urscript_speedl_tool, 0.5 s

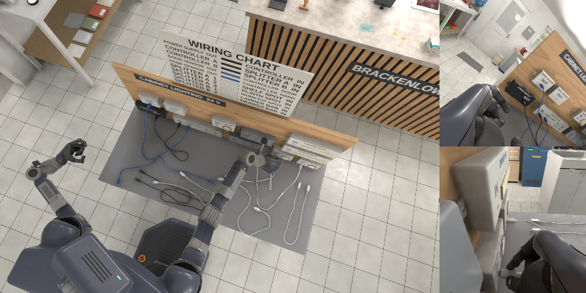R 284 1326 373, 29 83 47, 83 2 -56, 0, tips 9 37 124, 16 57 126, 6 45 63, -10 43 56, -22 42 51. L -626 1222 377, 99 14 1, 1 0 -100, 25, tips 16 -19 107, 17 -74 108, 6 -44 74, -10 -40 66, -21 -39 60. Base. Camera 1402, 0 95 31, 100 0 0

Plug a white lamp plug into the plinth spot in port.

speedl(in_tool([-0.009, 0.010, -0.012, 0.12, -0.06, -0.02]), a=5) # right
rq_move(254) # right
set_thumb([0.000, 0.000, 0.000]) # right
set_index([0.000, 0.000, 0.000]) # right
set_middle([0.000, 0.000, 0.000]) # right
set_ring([0.000, 0.000, 0.000]) # right
set_little([0.000, 0.000, 0.000]) # right
speedl(in_tool([0.000, -0.001, 0.001, 0.00, 0.00, 0.00]), a=5) # left
rq_move(189) # left
set_thumb([0.000, 0.000, 0.000]) # left
set_index([0.000, 0.000, 0.000]) # left
set_middle([0.000, 0.000, 0.000]) # left
set_ring([0.000, 0.000, 0.000]) # left
set_little([0.000, 0.000, 0.000]) # left
set_base([0.000, 0.000, 0.002])
